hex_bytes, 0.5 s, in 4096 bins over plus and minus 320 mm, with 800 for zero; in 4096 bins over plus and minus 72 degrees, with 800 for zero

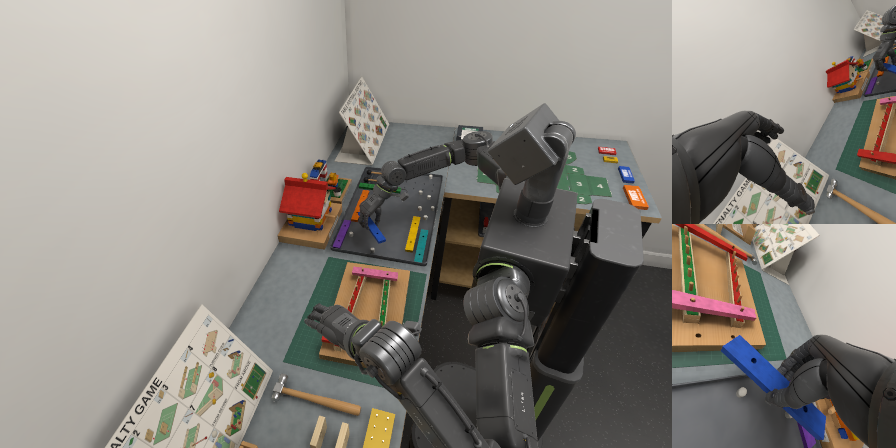R 63 938 1066, 1 100 1, -88 1 -47, 23, tips 13 20 106, 16 56 106, 2 55 106, -8 34 56, -18 33 50. L -43 664 444, -22 94 26, 60 34 -72, 81, tips 13 10 103, 18 -89 104, 3 -90 105, -11 -90 102, -24 -88 86. Base. Camera 1845, -4 66 75, 100 7 0

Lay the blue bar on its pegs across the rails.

AB7A2281880C7FE4EAE4B8008008008008008008008008008008008008008008007FE801800800800800000800800800800800800800800800800800800800800800800800800
